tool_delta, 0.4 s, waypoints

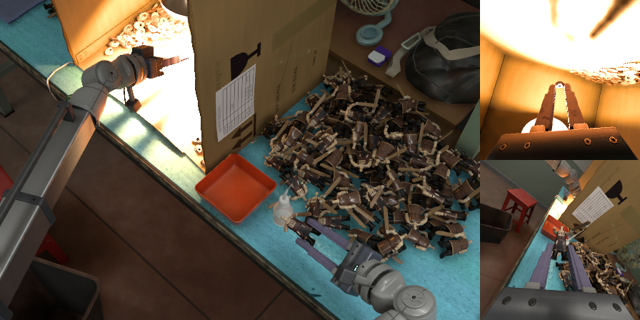R 116 927 479, -59 34 73, 52 -53 67, 29. L -148 947 952, 58 42 70, -82 31 49, 18. Camera 1045, -1 82 57, 100 1 0

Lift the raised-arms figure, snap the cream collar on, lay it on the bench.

R544522518467495459471 L500500500500500500482
